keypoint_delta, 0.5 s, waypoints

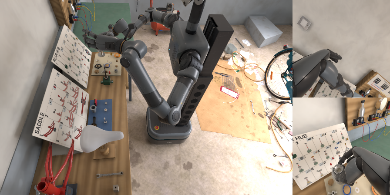R -283 754 1029, -35 76 -54, -75 12 65, 16, tips 16 23 123, 25 66 125, 6 45 64, -14 42 57. L -190 434 697, -45 16 88, 89 8 44, 96, tips 17 13 122, 29 -106 123, 6 -107 125, -18 -107 121. Base. Camera 1754, 5 79 61, 100 -7 0

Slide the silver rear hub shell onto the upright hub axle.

R546430382495501506515498487t503514497i499486496m500500500r500500500 L500500500 B500500500
